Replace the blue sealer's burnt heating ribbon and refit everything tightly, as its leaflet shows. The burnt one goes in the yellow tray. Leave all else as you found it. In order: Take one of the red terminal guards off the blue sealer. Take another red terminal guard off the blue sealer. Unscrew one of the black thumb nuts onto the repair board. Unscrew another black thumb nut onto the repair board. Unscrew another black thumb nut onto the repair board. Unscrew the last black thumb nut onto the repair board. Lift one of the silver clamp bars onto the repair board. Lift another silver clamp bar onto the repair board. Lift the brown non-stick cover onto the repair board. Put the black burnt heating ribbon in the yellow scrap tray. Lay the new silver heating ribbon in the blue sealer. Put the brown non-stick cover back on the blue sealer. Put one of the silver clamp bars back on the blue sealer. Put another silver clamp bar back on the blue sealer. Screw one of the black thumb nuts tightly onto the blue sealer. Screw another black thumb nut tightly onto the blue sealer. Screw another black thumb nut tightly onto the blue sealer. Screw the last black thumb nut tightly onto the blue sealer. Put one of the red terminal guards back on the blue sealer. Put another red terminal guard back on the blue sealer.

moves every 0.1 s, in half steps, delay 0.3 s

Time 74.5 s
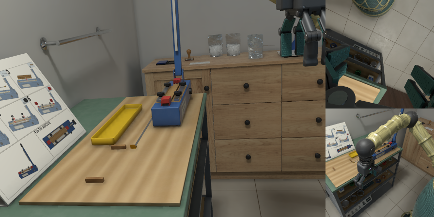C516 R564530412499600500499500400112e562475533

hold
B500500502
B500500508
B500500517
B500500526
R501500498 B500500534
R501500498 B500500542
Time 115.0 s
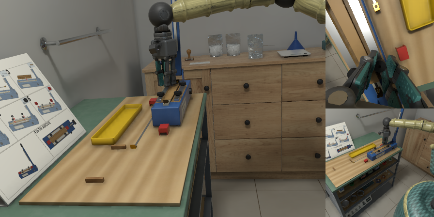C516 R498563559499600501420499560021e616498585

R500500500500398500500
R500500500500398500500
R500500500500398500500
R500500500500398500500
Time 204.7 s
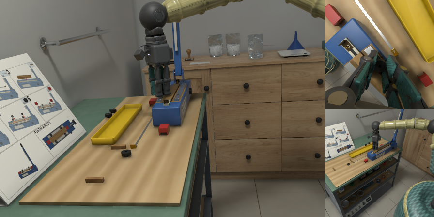C516 R492563524500600501440499580021e602489571

R499496497498400499500
R501500498500398500500
R499500497500398500500
R501500498501398498500
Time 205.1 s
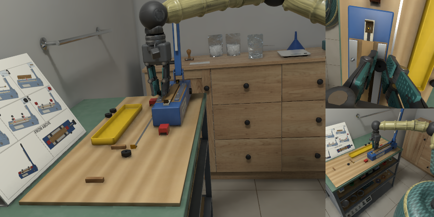C516 R492563524500600501401500514021e601496574

R499500497501398498500
R499500497500406500500
R501500498500442500500
R501500498500480500500
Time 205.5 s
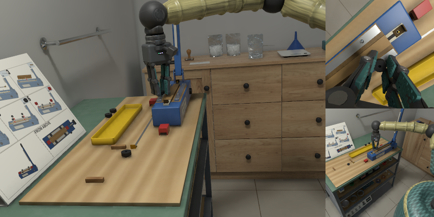C516 R492563524500600501420501440021e601501576

hold
hold
R500484500498516499500
R501466498498536499500
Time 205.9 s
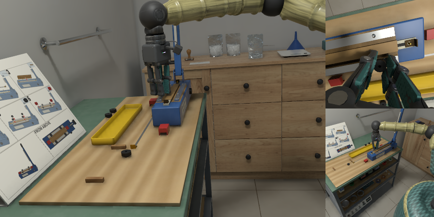C516 R492563524500600501438501421021e600503577

R501450498500564500500
R501440498502590501500
R498438504500604500500
R496440507500608500500
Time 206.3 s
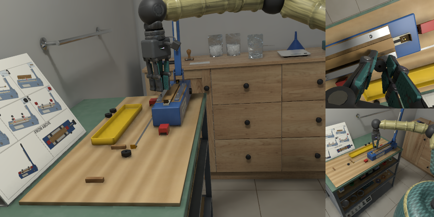C516 R492558524500600500424500435021e601500576

R490452518500610500500
R487462527500610500500
R482474538500610500500
R479484548502610501500
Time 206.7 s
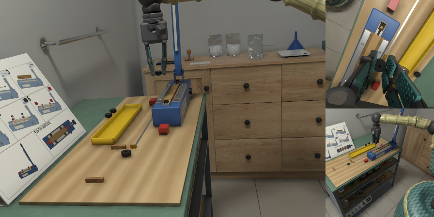C516 R491544526500600501402500519021e603487571

R476498553502608501500
R474514556502608501500
R476540553500594500500
R482564542502576501500
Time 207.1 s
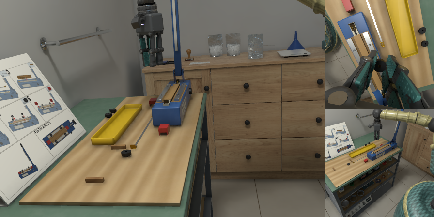C516 R487540536500600501449499586021e603482567

R489580528502552501500
R495586513501526503500
R497588505499510502500
R499586502500502500500
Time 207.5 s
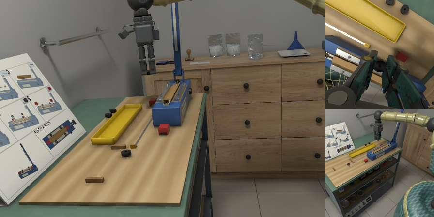C516 R483551545500600501502499600021e601483566

R501584498
R501578498
R500560500
R500538500
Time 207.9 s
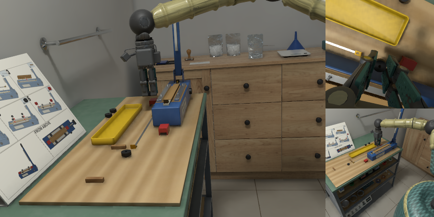C516 R482573547500600501509499600021e598491569

R501518498
hold
hold
R501500498500500500511
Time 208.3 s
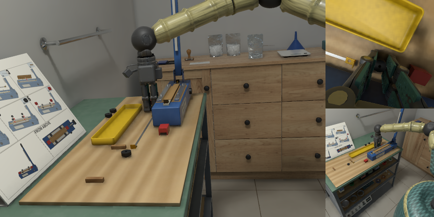C516 R482582547500600501509499600021e597495570

hold
hold
hold
hold
hold
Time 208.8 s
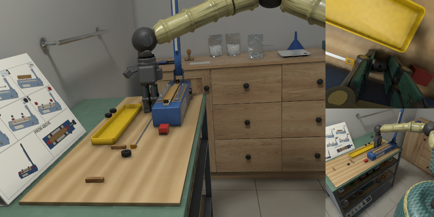C516 R482582547500600501509499600032e597495570

R498478499
R498456499
R501428498
R501410498500500500490
R501400498
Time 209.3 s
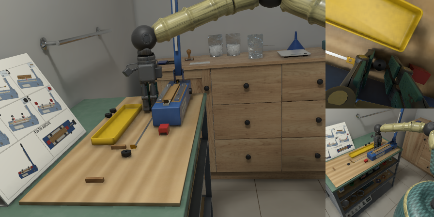C516 R482578547500600501509499600032e597493570

R504400497500496500500
R509398496498486499500
R518404492496474500500
R534438484490446497500
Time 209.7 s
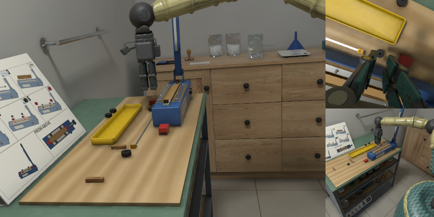C516 R483557546499600501508499600022e601486568

R544480481487418495500
R535522485483404493500
R525550488483400489500
R514568491485398485500
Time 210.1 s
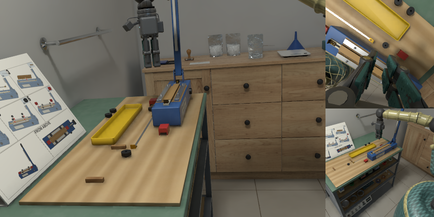C516 R488543544501600496477504597022e605483569

R509572496488400484500
R505564498492414485500
R503548499497434489500
R502524496498464495500
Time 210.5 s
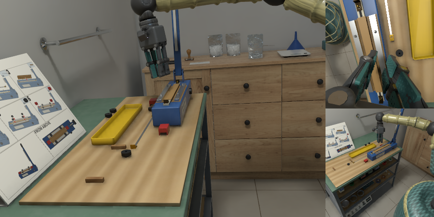C516 R493556542518598491413520545022e600497574

R501508498499488497500
hold
hold
R503506499
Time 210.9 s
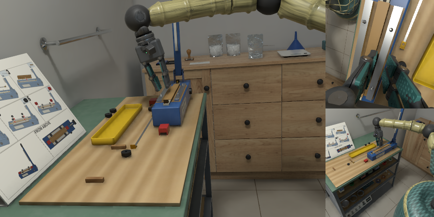C516 R494562542526597496405526516022e596501573

R503514499
R502518501
R500516500
R501508498
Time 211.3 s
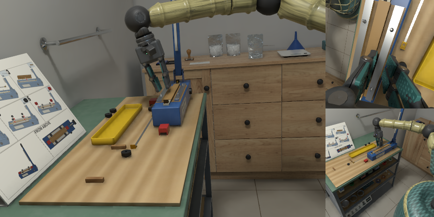C516 R494564542526597496405526516022e596502573

R501504498
hold
R500502500500500500496
hold
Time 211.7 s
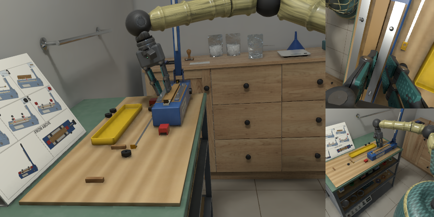C516 R494566542526597496405526516022e596502573

R500502500500500500495
hold
hold
hold
R498504499
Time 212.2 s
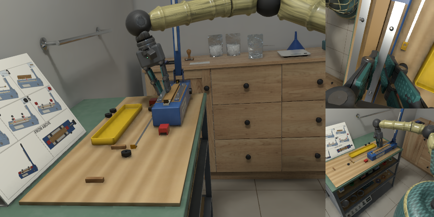C516 R494566542526596496405526516017e596502573

hold
R497506501
R497508501
R498510499
hold
R500510500502500501495
hold
